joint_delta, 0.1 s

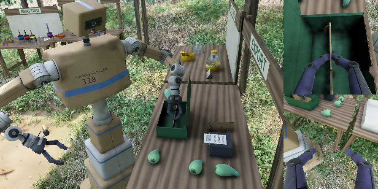R joints -38 68 32 122 -59 13 136, 288 -337 184, 34 63 -70, 88 -47 0, 80, tips 0 -49 146, 0 48 147. L joints -10 62 -5 114 -59 -17 141, 311 354 68, 33 -35 -87, -75 -66 -2, 0, tips 0 8 146, 0 -7 146. Torso joints 583. Base. Camera 1190 -446 921, -73 47 -49, 59 81 -9

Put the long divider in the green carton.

R500500500500500500500501t500500500i500500500 L500481486475516491466500t500492497i500513494 B500500500
